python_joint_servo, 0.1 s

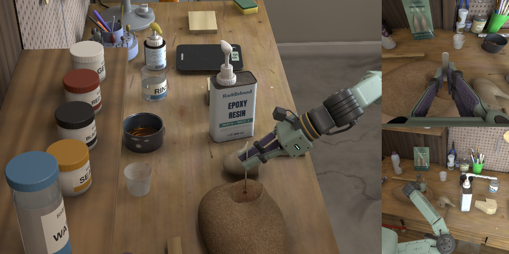R joints 79 94 -63 130 -113 76 54, 744 -95 1048, 81 -2 -59, -3 -100 0, 8. Torso joints 611. Base. Camera 952 1032 1980, -5 -80 -59, -100 7 0
arm.servo_j([1.384, 1.637, -1.094, 2.260, -1.967, 1.324, 0.951])
arm.gripper.move(0.008)
torso.move(0.611)
base.move(0.000, 0.000, 0.000)

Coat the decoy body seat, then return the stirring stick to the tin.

arm.servo_j([1.395, 1.627, -1.094, 2.253, -1.961, 1.315, 0.931])
arm.gripper.move(0.000)
